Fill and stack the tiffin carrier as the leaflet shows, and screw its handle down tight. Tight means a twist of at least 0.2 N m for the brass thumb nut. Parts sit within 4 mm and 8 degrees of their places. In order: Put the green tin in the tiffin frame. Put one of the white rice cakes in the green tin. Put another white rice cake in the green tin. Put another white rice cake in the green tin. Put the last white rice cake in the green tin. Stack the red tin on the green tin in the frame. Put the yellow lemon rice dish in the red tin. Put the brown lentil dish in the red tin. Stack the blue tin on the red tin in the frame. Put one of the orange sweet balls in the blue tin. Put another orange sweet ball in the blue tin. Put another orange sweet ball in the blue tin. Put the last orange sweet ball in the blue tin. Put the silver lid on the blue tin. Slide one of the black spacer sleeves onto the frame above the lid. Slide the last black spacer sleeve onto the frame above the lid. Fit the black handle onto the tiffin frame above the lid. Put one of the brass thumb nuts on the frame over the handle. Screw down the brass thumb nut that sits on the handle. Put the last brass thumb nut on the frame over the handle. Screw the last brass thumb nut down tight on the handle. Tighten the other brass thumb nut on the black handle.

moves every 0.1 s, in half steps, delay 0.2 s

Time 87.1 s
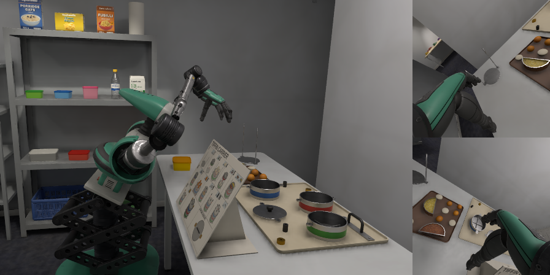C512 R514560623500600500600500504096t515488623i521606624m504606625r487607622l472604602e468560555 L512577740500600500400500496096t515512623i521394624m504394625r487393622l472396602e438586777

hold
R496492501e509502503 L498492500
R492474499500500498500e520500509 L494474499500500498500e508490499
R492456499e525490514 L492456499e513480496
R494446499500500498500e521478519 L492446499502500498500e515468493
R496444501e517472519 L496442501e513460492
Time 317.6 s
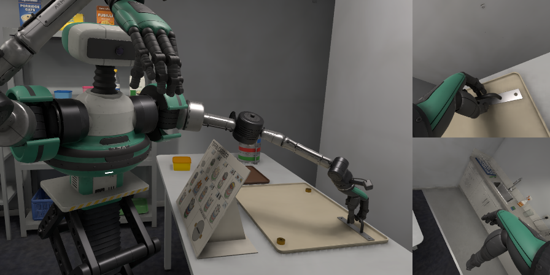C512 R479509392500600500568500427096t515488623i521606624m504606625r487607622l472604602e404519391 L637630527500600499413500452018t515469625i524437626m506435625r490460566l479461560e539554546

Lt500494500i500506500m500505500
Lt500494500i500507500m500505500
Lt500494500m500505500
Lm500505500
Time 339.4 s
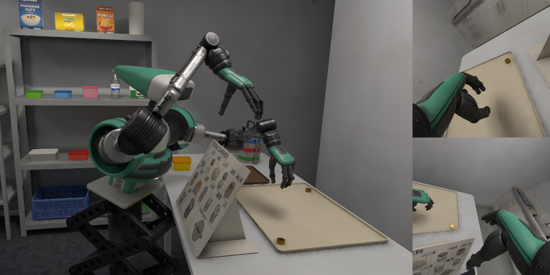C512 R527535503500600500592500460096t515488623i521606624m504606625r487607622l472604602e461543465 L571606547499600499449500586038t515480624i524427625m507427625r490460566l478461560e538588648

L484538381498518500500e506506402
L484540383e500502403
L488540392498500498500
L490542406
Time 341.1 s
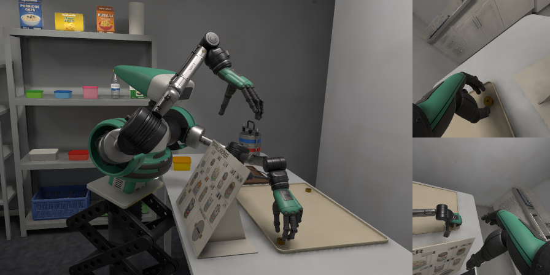C512 R527536502500600500592500460096t515488623i521606624m504606625r487607622l472604602e461543465 L564629499499600498469502595038t515480624i524427625m507427625r490460566l478461560e536594604

L500512502
L498512502
L500510500
L500508500
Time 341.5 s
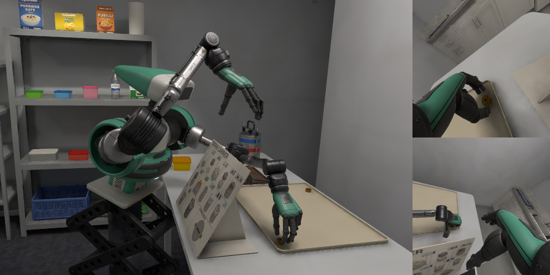C512 R527536502500600500592500460096t515488623i521606624m504606625r487607622l472604602e461543465 L564632499499600498469501595038t515480624i524427625m507427625r490460566l478461560e536596604

L500510500
L500510500
L498510500
L498510502
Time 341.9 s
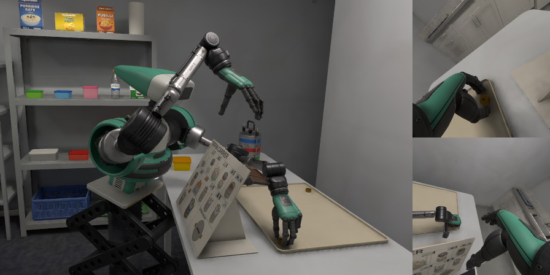C512 R527536502500600500592500460096t515488623i521606624m504606625r487607622l472604602e461543465 L564634499499600498469502595038t515480624i524427625m507427625r490460566l478461560e536596604

L500500500
L500498500
hold
hold
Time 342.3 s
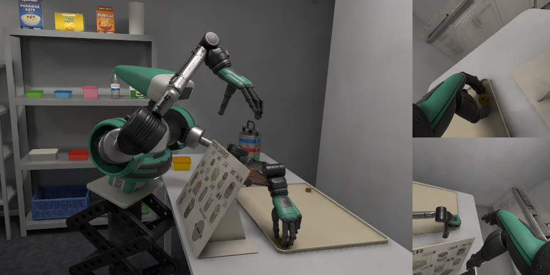C512 R527536503500600500592500460096t515488623i521606624m504606625r487607622l472604602e461543465 L564635499499600498469501595038t515480624i524427625m507427625r490460566l478461560e535597604

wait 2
Lt500498500i500502500m500502500
Lt500495500i500505500m500505500
Li500505500
Lt500496500i500505500m500505500
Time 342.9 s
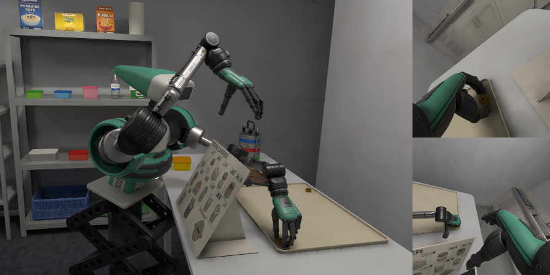C512 R527536502500600500592500460096t515488623i521606624m504606625r487607622l472604602e461543465 L564635499499600498469502595036t515479624i524428625m507428625r490460566l478461560e536597604

Lt500497500i500505500m500505500
Lt500497500i500505500m500505500
Lt500496500i500506500m500505500
Lt500501500i500506500m500505500
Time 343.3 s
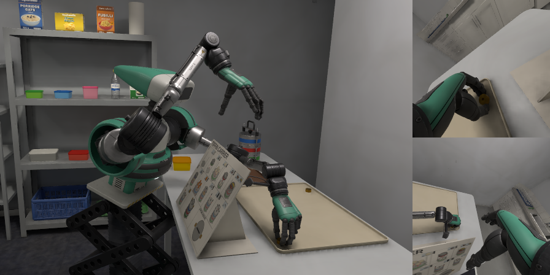C512 R527536502500600500592500460096t515488623i521606624m504606625r487607622l472604602e461543465 L564635499499600498469502595025t515474624i524435626m507435625r490460566l478461560e536597604

Lt500497499i499502499m499502499
Lt501489497i499504498m499504498r500500498l501500498
Lt502480494i499506497m499506496r500500497
Lt502479494i499508497m500508496r500500497l501500497
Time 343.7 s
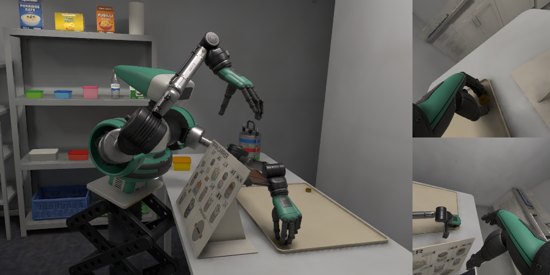C512 R527536502500600500592500460096t515488623i521606624m504606625r487607622l472604602e461543465 L564635499499600498469502595022t515474624i524438626m506438625r490460566l478461560e536597604

Li498510497m500509496r500500497
Lt501482495r500500497l501500498
Lr500500497l501500498
Lr500500497l500500498
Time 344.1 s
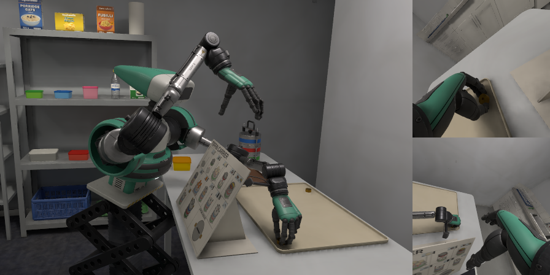C512 R527536502500600500592500460096t515488623i521606624m504606625r487607622l472604602e461543465 L564635499499600498469502595019t516471624i524438625m506437625r490460562l479461556e536597604

hold
L500496502m500509497r500499497l500500498
L500476502
L499448506
L497424529r500499499l500499499
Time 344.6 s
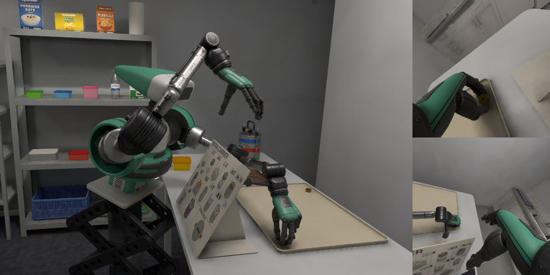C512 R527536502500600500592500460096t515488623i521606624m504606625r487607622l472604602e461543465 L564635499499600498469502595019t515471624i524438625m506437625r490460559l479461554e536597604

L495416558502500500500
L495416582502494500500
L494418596500486500500t500482494r499499499l500499499
L493422605500476502500e513476589
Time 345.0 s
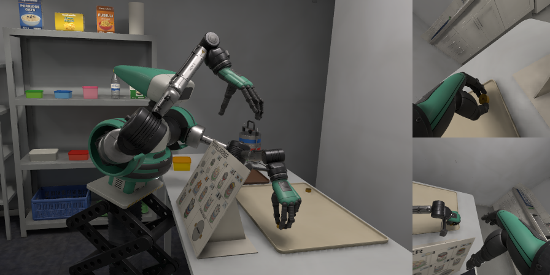C512 R527536502500600500592500460096t515488623i521606624m504606625r487607622l472604602e461543465 L564621505500600498469502595019t515471624i524438625m506437625r490459557l478460552e538593610

L492426609502470502500
L492428611502470502500
L492432611502474502500
L493434613502476502500
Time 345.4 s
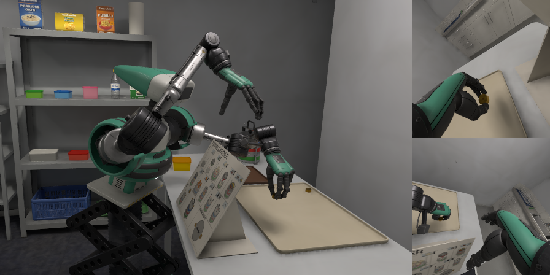C512 R527535502500600500592500460096t515488623i521606624m504606625r487607622l472604602e461543465 L563604526500600498455502589019t515471624i524438625m506437625r490458556l478459551e541588628

L491434613502476502500
L491434613500476502500
L493434613500474502500
L493438615502470502500e472462576
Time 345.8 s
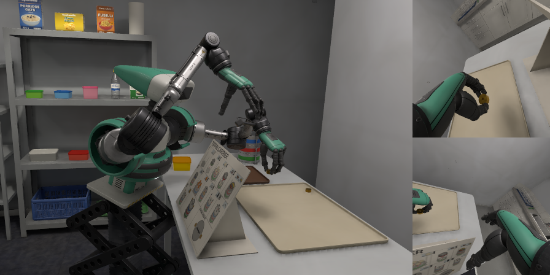C512 R527536502500600500592500460096t515488623i521606624m504606625r487607622l472604602e461543465 L561589553500600498437502578019t514471624i524438625m506437625r489458556l478459551e538582649

L493438613502466502500
L492444607502470502500
L492450599502478502500
L494460586502488502500
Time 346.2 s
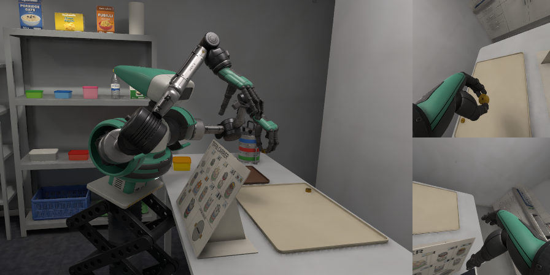C512 R527536502500600500592500460096t515488623i521606624m504606625r487607622l472604602e461543465 L560577574501600498423502564019t514471624i524438625m506437625r489458556l478459551e533577662

L496470574
L495486558
L497498541
L498504523
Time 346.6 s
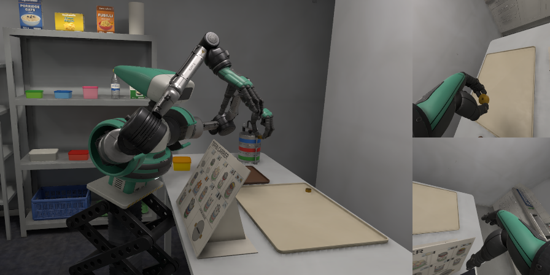C512 R527535503500600500592500460096t515488623i521606624m504606625r487607622l472604602e461543465 L559569593500600499417501556019t514471624i524438625m506437625r489458556l478459551e525573673

L499502508t502482495r500499499
hold
L500498500500498500500
hold
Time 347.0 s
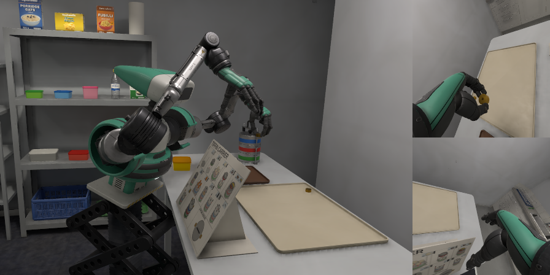C512 R527535503500600500592500460096t515488623i521606624m504606625r487607622l472604602e461543465 L559569599500600499417501556019t514471624i524438625m506437625r490458556l478459551e520572678

hold
hold
B497504500
B491513500
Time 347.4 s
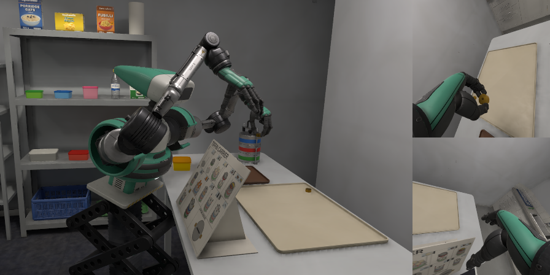C512 R527536503500600500592500460096t515488623i521606624m504606625r487607622l472604602e461543465 L559569599500600499417501555019t515471624i524438625m506437625r490457556l478459551e520572678

B484523500
B478530500
B475534500
B474536500
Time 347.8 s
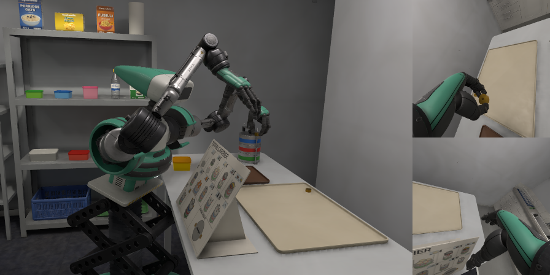C512 R526536510500600500592500460096t515488623i521606624m504606625r487607622l472604602e460543471 L557569606500600499417500555019t515471624i524438625m506437625r490457556l478459551e519572684

B476533500
B480527500
B486519500
B493510500
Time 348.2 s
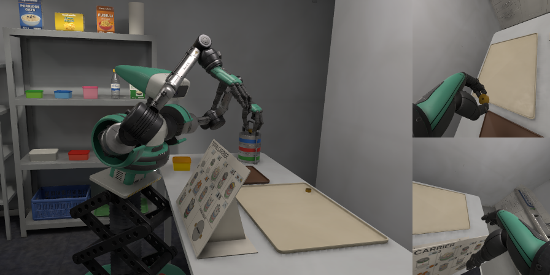C512 R522535529500600500592500460096t515488623i521606624m504606625r487607622l472604602e456543489 L553569625500600499417501555019t515471624i524438625m506437625r490457556l478459551e515572702

hold
hold
hold
hold
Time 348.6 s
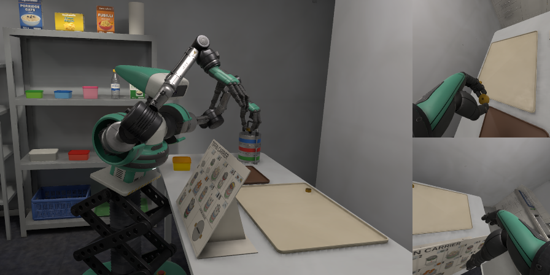C512 R521536532500600500592500460096t515488623i521606624m504606625r487607622l472604602e455543495 L552569628500600499417501555019t515471624i524438625m506437625r490457556l478459551e513572708

hold
hold
hold
L511482516
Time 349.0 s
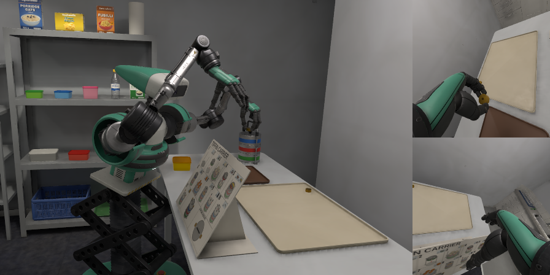C512 R521535533500600500592500460096t515488623i521606624m504606625r487607622l472604602e455543495 L552569629500600499417501555019t515471624i524438625m506437625r490457556l478459551e513572708

L524466536500498500500
L533468551500484500500
L538482557500470500500
L548490567500456500500
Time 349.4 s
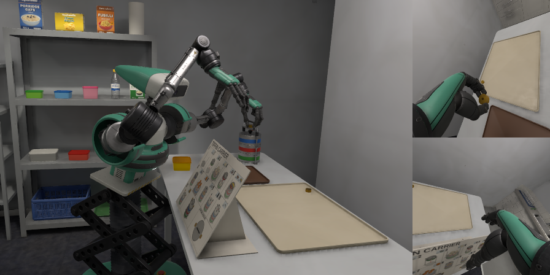C512 R521536532500600500592500460096t515488623i521606624m504606625r487607622l472604602e455543495 L556565633500600499416501554019t515471624i524438625m506437625r490457556l478459551e513571708

L556494582500448500500
L561498595502444498500
L562502605502444498500
L557502612502444500500
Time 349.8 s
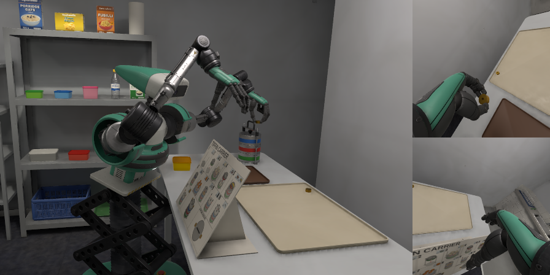C512 R521536532500600500592500460096t515488623i521606624m504606625r487607622l472604602e455543495 L568563652500600499402500518019t515471624i524438625m506437625r490457556l478459551e509570712

L548500618502444500500
L535500624502442498500
L521500626502442498500
L507502627502444500500
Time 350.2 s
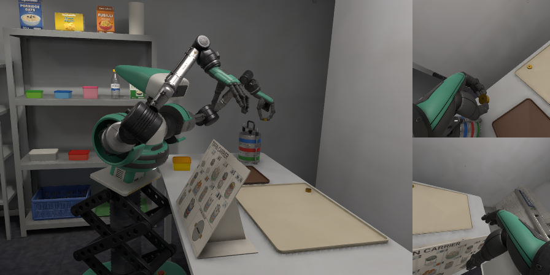C512 R521536532500600500592500460096t515488623i521606624m504606625r487607622l472604602e455543495 L579563676501600499403500477019t515471624i524438625m506437625r490457556l478459551e505569715

L496502624502446500500
L491502617502446500500
L489506605502448500500
L491512591502452500500
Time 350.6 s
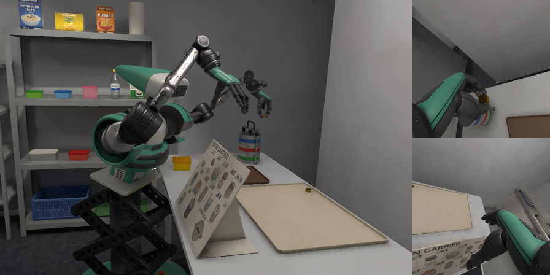C512 R521536532500600500592500460096t515488623i521606624m504606625r487607622l472604602e455543495 L580564700501600499417500444019t515471624i524438625m506437625r490457556l478459551e499567718

L493520576502460500500
L494532562502476500500
L494540550e458488517
L497542529
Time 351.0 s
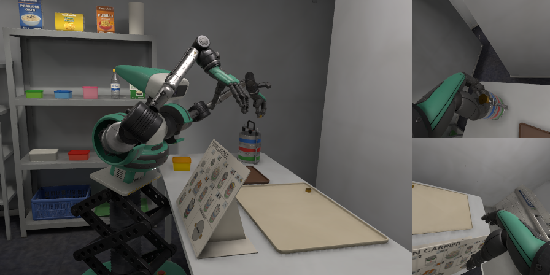C512 R521536532500600500592500460096t515488623i521606624m504606625r487607622l472604602e455543495 L579569720501600500440500420019t515471624i524438625m506437625r490457556l478459551e492564722

L498536511
L500522500500500500500
L500506498
hold
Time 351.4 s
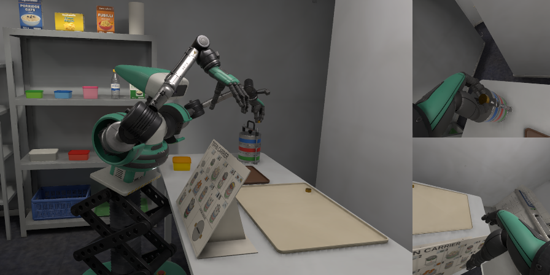C512 R521536532500600500592500460096t515488623i521606624m504606625r487607622l472604602e455543495 L578576724501600500440501420019t515471624i524438625m506437625r490457556l478459551e487562724

hold
hold
L500504500
L500508500
L500510502
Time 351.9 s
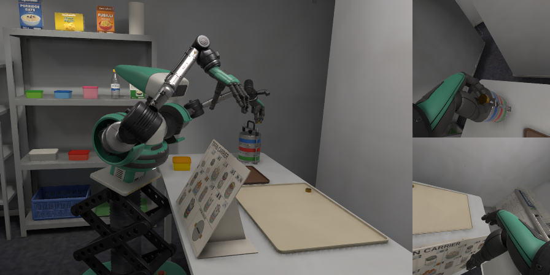C512 R521535532500600500592500460096t515488623i521606624m504606625r487607622l472604602e455543495 L578577723501600500440501420019t515471624i524438625m506437625r490457556l478459551e486562724

L500510502t503482494m499510495
L500510502
L498508500
L498510500
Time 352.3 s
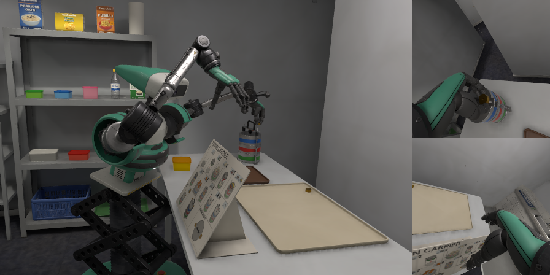C512 R521536532500600500592500460096t515488623i521606624m504606625r487607622l472604602e455543495 L579579724501600500440501420019t516472624i524438625m506438625r490457556l478459551e486562724

L500510500
L500510500
L500510500t500482495m500508497
L500510500
